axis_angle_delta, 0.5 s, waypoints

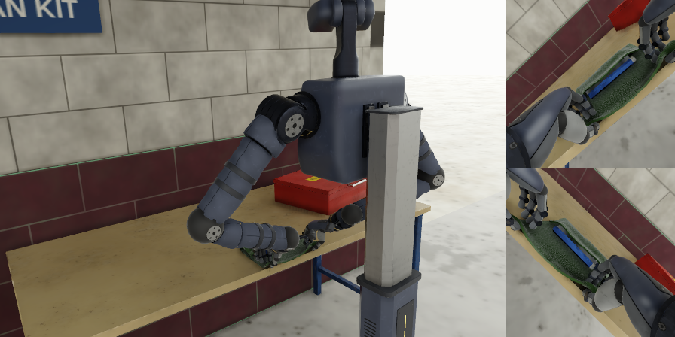R 280 -94 17, 28 6 -96, 94 19 28, 11, tips 16 38 122, 21 61 124, 4 66 125, -13 62 121, -28 63 109. L 290 98 18, 29 -7 -95, -93 23 -30, 15, tips 16 -34 123, 21 -63 125, 4 -65 125, -12 -62 122, -28 -64 109. Base. Camera -714 912 697, 77 -58 -25, -61 -79 -4

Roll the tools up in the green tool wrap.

right position: 0.2 0.0 0.2; rotation: -0.22 0.97 0.03 2.7; gripper: 0.6; thumb: 0.0 0.1 0.0; index: 0.0 -0.2 0.0; middle: 0.0 -0.3 0.0; ring: 0.0 -0.3 0.0; little: 0.0 -0.2 0.0
left position: 0.3 0.1 0.2; rotation: 0.27 0.96 -0.01 2.4; gripper: 0.8; thumb: 0.0 -0.4 -0.1; index: 0.0 0.4 0.0; middle: 0.0 0.3 0.0; ring: 0.0 0.3 0.0; little: 0.0 0.4 0.0
base: 0.0 0.0 0.0
